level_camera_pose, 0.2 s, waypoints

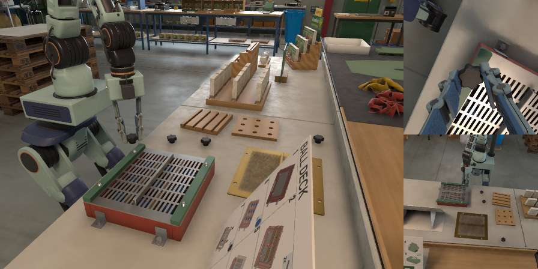R -210 387 744, 1 100 0, 91 0 41, 31. Base. Camera 500, 0 46 89, 100 0 0
R447597436501600500591500541031 B500500500

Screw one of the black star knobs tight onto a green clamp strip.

R448597436501600499591500542000
